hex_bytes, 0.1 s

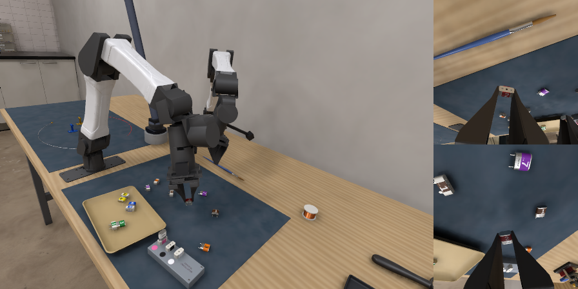R -42 390 512, 16 95 -28, 99 -14 9, 18. L 30 377 709, -30 94 -15, 21 -9 -97, 21. Camera 439, 3 41 91, 100 -8 0

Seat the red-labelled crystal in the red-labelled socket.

7FB80F7A67427E67DEE5280787381A77C7A4752DA0
